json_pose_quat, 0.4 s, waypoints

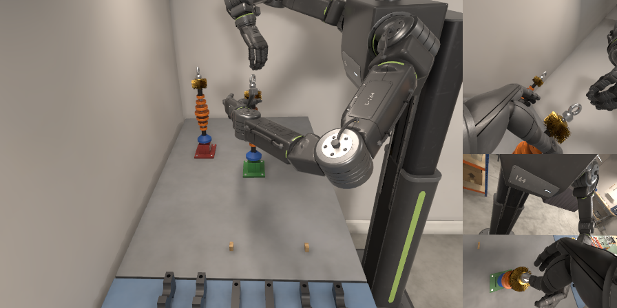R 403 -76 393, 13 -16 -98, -66 73 -21, 17, tips 13 25 104, 17 54 105, 3 54 105, -10 55 102, -23 56 92. L 440 -11 303, -43 -90 -9, -90 43 -1, 81, tips 13 10 103, 18 -87 105, 3 -89 105, -10 -90 103, -23 -88 86. Base. Camera 412 975 663, 7 -87 -49, -100 -5 -4
{"right": {"position": [0.403, -0.076, 0.393], "rotation": [0.033, -0.357, 0.928, -0.098], "gripper": 0.017, "thumb": [0.013, 0.025, 0.104], "index": [0.017, 0.054, 0.105], "middle": [0.003, 0.054, 0.105], "ring": [-0.010, 0.055, 0.102], "little": [-0.023, 0.056, 0.092]}, "left": {"position": [0.440, -0.011, 0.303], "rotation": [0.570, 0.392, -0.625, 0.362], "gripper": 0.081, "thumb": [0.013, 0.010, 0.103], "index": [0.018, -0.087, 0.105], "middle": [0.003, -0.089, 0.105], "ring": [-0.010, -0.090, 0.103], "little": [-0.023, -0.088, 0.086]}, "base": [0.000, 0.000, 0.000]}

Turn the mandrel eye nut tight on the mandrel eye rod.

{"right": {"thumb": [0.013, 0.024, 0.104], "index": [0.017, 0.055, 0.105]}, "left": {"position": [0.421, -0.053, 0.298], "gripper": 0.067, "thumb": [0.012, -0.002, 0.104], "index": [0.018, -0.079, 0.106], "middle": [0.003, -0.081, 0.105], "ring": [-0.010, -0.083, 0.102], "little": [-0.023, -0.084, 0.088]}}
